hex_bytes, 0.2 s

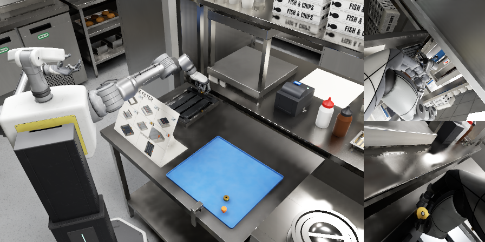R 77 1190 1681, 0 100 0, 92 0 -39, 18, tips 16 33 134, 26 68 136, 6 67 134, -12 47 60. L -657 903 1641, 77 -62 11, -61 -78 -13, 50, tips 13 -17 134, 26 -84 135, 7 -84 135, -11 -44 71. Base. Camera 2113, -3 65 76, 100 5 0

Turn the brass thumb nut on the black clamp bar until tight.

8068017E37FF7FF792D4E80074B83381987482680084E81A800800800800800800800800800840800800800800800800800800800800800800800800800
